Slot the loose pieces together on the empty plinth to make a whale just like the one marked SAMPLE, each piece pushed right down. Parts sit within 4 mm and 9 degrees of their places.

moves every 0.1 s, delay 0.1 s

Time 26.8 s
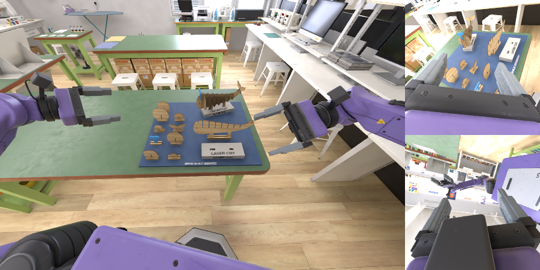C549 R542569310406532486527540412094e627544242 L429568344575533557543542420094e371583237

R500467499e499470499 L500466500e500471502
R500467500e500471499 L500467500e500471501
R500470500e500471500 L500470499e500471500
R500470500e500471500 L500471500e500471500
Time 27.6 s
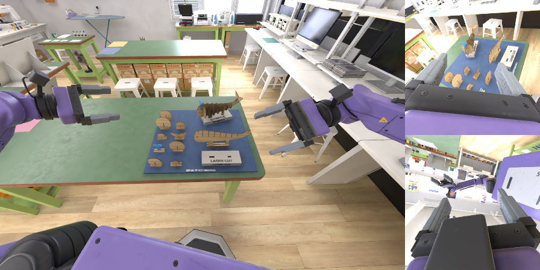C549 R542567310407532486527540412094e627544241 L429567344575533557543541420094e371583238

R500472500e500472500 L500472500e500472500
R500471500e500472500 L500471500e500472500
R500472500e500472500 L500472500e500472500
R500473500e500472500 L500473500e500472499
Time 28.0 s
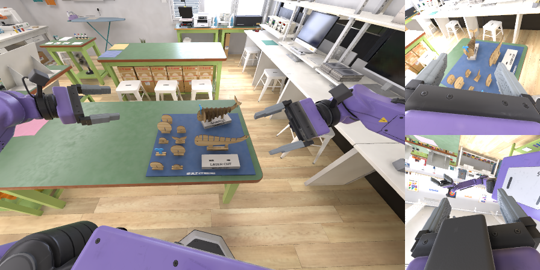C549 R542567310406532486527540412094e627544241 L429567344575533557543541420094e371583238

R500474500e500472500 L500474500e500472499
R500476500e500473500 L500476500e500473498
R500481500e501477501 L500481499e501476497
R500488500e501485500 L500488499
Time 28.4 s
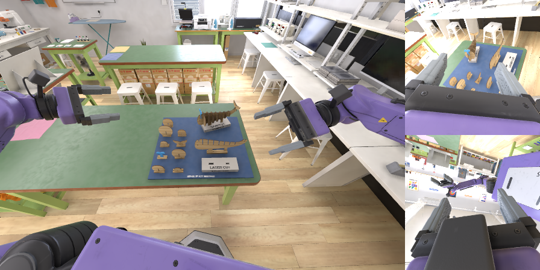C549 R542568310406532486527540412094e626544241 L429567344575533557543542420094e371583238

hold
hold
hold
B501500502
